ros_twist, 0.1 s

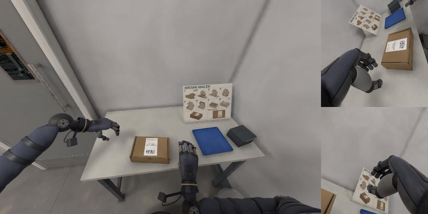R 391 -148 974, 90 -16 -41, 40 -7 91, 26, tips 15 26 124, 21 67 126, 4 67 125, -12 67 121, -27 70 109. L 508 197 974, 7 -16 -99, -41 90 -17, 36, tips 15 -22 124, 21 -72 126, 4 -72 125, -12 -73 121, -27 -75 109. Base. Camera 135 -12 1457, 76 -11 -64, -14 -99 0

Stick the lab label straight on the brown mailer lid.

finished: true
